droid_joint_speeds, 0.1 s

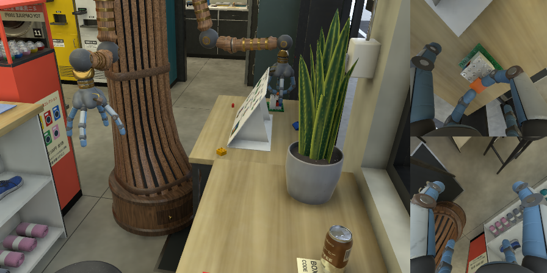R joints 21 -4 16 109 5 -100 99, 444 -500 899, 12 0 -99, -70 -71 -8, 195, tips 0 -110 179, 109 0 179, 0 109 179, -109 0 179. L joints 52 8 -18 89 2 -96 10, 500 545 844, 0 0 -100, -73 -68 0, 25, tips 0 22 162, 116 0 177, 0 -22 163, -116 0 177. Torso joints 584. Base. Camera 1656 -921 1487, -70 56 -45, 63 78 0

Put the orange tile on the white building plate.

[0.00, 0.00, 0.00, 0.00, 0.00, 0.00, 0.00, 0.00, 0.000, 0.000, 0.000, 0.000, 0.000, 0.000, 0.000, 0.000, 0.000, 0.000, 0.000, 0.000, 0.00, 0.00, 0.00, 0.00, 0.00, 0.00, 0.00, 0.95, 0.000, 0.000, 0.000, 0.000, 0.000, 0.000, 0.000, 0.000, 0.000, 0.000, 0.000, 0.000, 0.000, 0.000, 0.000, 0.00]
